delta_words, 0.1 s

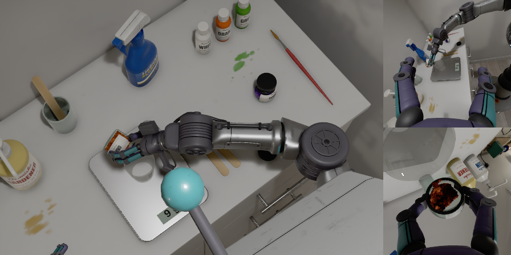R -163 1086 367, -85 52 4, -34 -49 -80, 42, tips 0 -29 96, 8 23 97, -8 25 97. L -186 893 103, 58 39 71, 57 43 -70, 83, tips 0 50 96, 8 -49 97, -8 -49 97. Camera 1211, -2 94 35, 100 2 0

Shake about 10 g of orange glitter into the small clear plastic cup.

R right 4 near 3 tipaway 2 ccw 1 tipleft 2 close 15t500516498i500489498m500487498 L right 1
